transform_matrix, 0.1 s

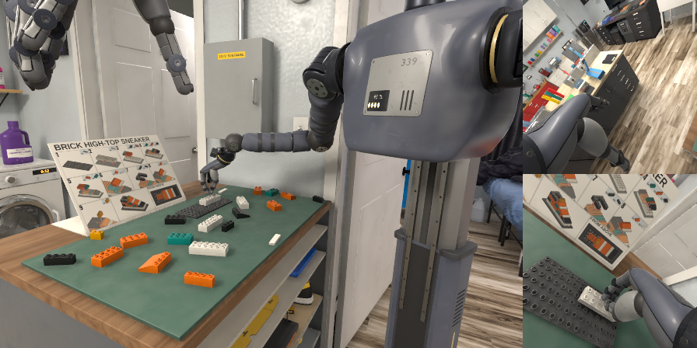R 205 -693 60, 0 0 -100, 49 -87 0, 0, tips 13 44 122, 23 51 124, 6 56 125, -10 40 64, -21 39 57. L 607 51 398, 0 0 -100, -100 0 0, 96, tips 15 12 123, 21 -106 124, 4 -106 125, -13 -107 122, -28 -104 102. Base. Camera 651 352 371, -54 -82 -21, -84 55 2
right matrix: 0.871 0.491 -0.001 0.205 0.491 -0.871 0.001 -0.693 0.000 -0.001 -1.000 0.060; gripper: 0.000; thumb: 0.013 0.044 0.122; index: 0.023 0.051 0.124; middle: 0.006 0.056 0.125; ring: -0.010 0.040 0.064; little: -0.021 0.039 0.057
left matrix: 0.000 -1.000 -0.001 0.607 -1.000 0.000 0.002 0.051 -0.002 0.001 -1.000 0.398; gripper: 0.096; thumb: 0.015 0.012 0.123; index: 0.021 -0.106 0.124; middle: 0.004 -0.106 0.125; ring: -0.013 -0.107 0.122; little: -0.028 -0.104 0.102
base: 0.000 0.000 0.000

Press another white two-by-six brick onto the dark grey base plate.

right matrix: 0.871 0.492 0.000 0.204 0.492 -0.871 -0.001 -0.692 0.000 0.001 -1.000 0.074; gripper: 0.036; thumb: 0.015 0.020 0.125; index: 0.024 0.071 0.126; middle: 0.006 0.072 0.125; ring: -0.010 0.040 0.065; little: -0.021 0.039 0.059
left matrix: 0.000 -1.000 0.000 0.606 -1.000 0.000 0.000 0.053 0.000 0.000 -1.000 0.398
